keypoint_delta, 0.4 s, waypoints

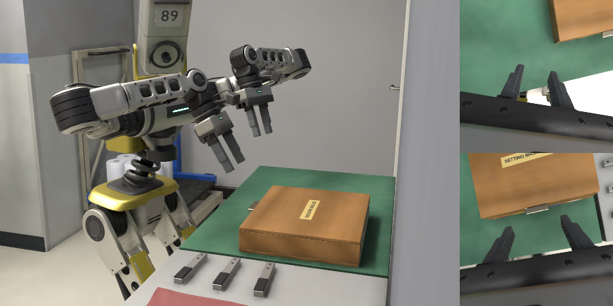R 8 330 1197, 47 87 -16, -31 0 -95, 76. L 88 302 1421, 25 94 -23, -68 0 -73, 40. Base. Camera 485, 0 25 97, 100 0 0

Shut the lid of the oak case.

done
